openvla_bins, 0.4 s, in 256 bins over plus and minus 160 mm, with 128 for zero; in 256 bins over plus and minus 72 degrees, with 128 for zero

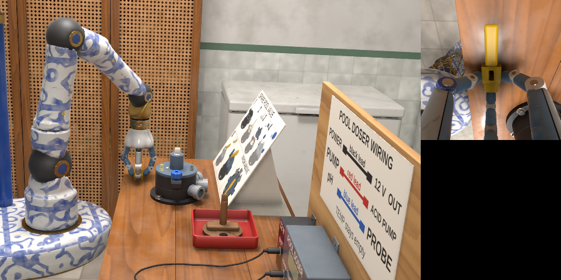R -225 103 1797, -6 95 30, 90 18 -39, 32, tips 0 -23 146, 22 13 146, -21 12 146. Camera 1507, 6 -95 -30

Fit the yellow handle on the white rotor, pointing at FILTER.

128 124 127 128 128 128 31 128 128 128 128 128 128 128 128 128
